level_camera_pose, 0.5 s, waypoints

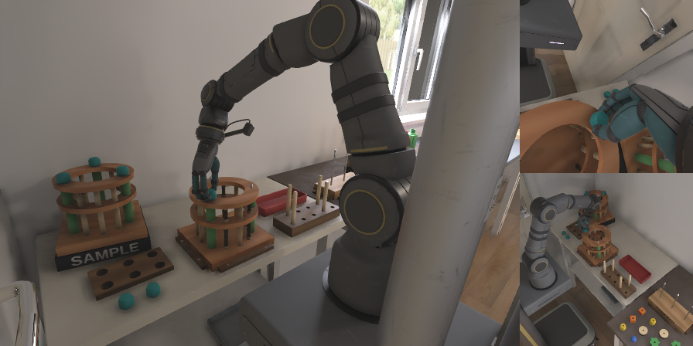R -107 269 603, 8 98 20, -40 21 -89, 21, tips 12 22 104, 20 55 105, 5 56 105. Base. Camera 442, 1 34 94, 100 -3 0
R473567401508598520460521411021t500500500i500500500m500500500 B500500500

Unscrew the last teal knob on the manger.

R473567401487598517560521423006t500510498i500495498m500493497
